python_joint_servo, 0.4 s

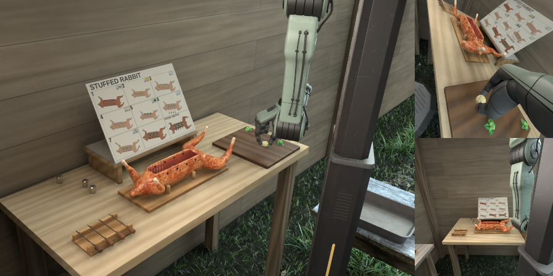R joints 89 1 99 37 -108 -98, 194 -330 78, -1 0 -100, 95 31 -1, 11, tips 20 34 149, 21 76 150, 8 53 80, -14 50 71. Torso joints 831. Base. Camera -15 1236 839, 25 -86 -44, -95 -30 4
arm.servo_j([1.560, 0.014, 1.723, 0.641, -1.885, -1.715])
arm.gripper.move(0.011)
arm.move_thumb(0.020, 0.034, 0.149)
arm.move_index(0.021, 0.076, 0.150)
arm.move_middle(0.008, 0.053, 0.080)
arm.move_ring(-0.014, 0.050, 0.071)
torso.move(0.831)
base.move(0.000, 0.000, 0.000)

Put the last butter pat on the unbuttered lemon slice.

arm.servo_j([1.291, -0.025, 1.835, 0.654, -1.914, -1.625])
arm.gripper.move(0.000)
arm.move_thumb(0.020, 0.040, 0.148)
arm.move_index(0.022, 0.070, 0.149)
arm.move_ring(-0.014, 0.049, 0.072)
